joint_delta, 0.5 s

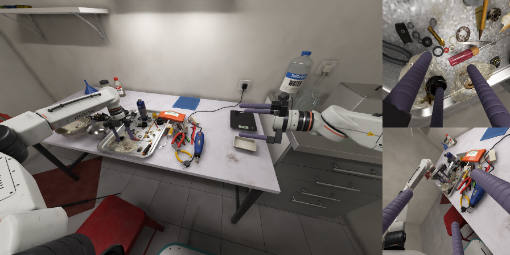R joints 153 56 28 119 34 -38 99, 562 -87 1027, 25 94 -25, 95 -29 -13, 116. L joints 115 69 58 81 -33 -111 -147, 569 512 775, -17 -16 -97, -18 -96 19, 72. Torso joints 546. Camera 136 19 1313, 74 17 -65, 23 -97 0

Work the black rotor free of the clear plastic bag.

R499499501499501500500500 L494503500500498509492501
